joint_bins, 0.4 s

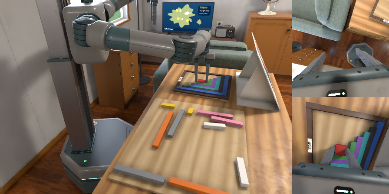R joints 83 24 -90 87 -100 86 0, 666 -102 35, 5 -3 -100, 90 -44 6, 48. L joints 107 68 -78 125 112 -108 62, 433 361 293, 0 0 -100, 0 -100 0, 128. Torso joints 578. Base. Camera 276 -1203 595, 5 86 -51, 100 -7 -3

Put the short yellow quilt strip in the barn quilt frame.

130 128 124 129 119 125 130 96 128 128 128 128 128 128 128 255 129 128 128 128
